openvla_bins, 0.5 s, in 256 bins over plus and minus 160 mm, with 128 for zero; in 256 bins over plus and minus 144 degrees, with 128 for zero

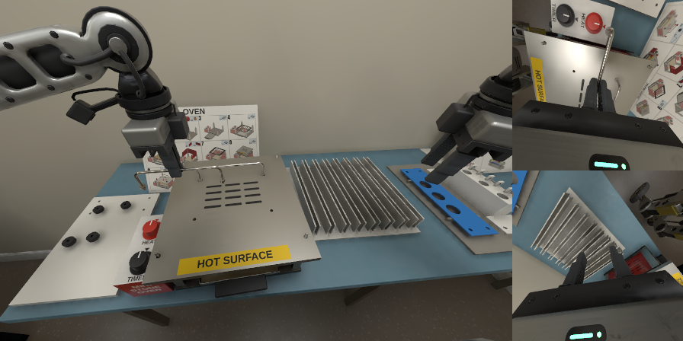R 337 -5 325, -1 68 73, -46 65 -61, 43. L -163 -2 347, -1 74 67, -12 -67 73, 5. Base. Head -8 42. Camera 1346, 0 -74 -67

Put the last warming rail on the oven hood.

128 128 128 128 128 128 100 206 162 117 128 128 128 0 128 128 128 128 128
